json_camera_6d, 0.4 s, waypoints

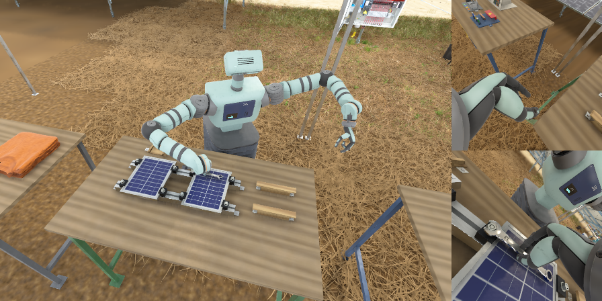R -102 114 1158, -6 70 71, 30 -67 68, 9, tips 13 28 104, 17 49 105, 3 50 106. L 578 -12 1147, -66 72 21, -74 -68 -1, 15, tips 13 -20 104, 13 -59 105, 5 -37 62. Base. Camera 966, 3 -72 -70
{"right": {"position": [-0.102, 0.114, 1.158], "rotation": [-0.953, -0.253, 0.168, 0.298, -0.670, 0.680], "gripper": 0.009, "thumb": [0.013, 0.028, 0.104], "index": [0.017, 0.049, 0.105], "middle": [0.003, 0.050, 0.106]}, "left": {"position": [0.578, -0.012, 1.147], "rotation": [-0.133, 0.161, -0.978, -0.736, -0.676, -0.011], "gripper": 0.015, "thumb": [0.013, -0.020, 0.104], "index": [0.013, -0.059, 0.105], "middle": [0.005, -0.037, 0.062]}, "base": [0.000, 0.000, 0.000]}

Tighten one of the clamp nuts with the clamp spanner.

{"right": {"position": [-0.099, 0.111, 1.161], "rotation": [-0.967, -0.219, 0.131, 0.247, -0.681, 0.689], "gripper": 0.000, "thumb": [0.016, 0.041, 0.100], "index": [0.017, 0.038, 0.101], "middle": [0.004, 0.044, 0.103]}, "left": {"position": [0.577, -0.012, 1.146], "rotation": [-0.133, 0.161, -0.978, -0.737, -0.676, -0.011], "gripper": 0.015, "thumb": [0.013, -0.020, 0.104], "index": [0.013, -0.059, 0.105], "middle": [0.005, -0.037, 0.061]}, "base": [0.000, 0.000, 0.001]}
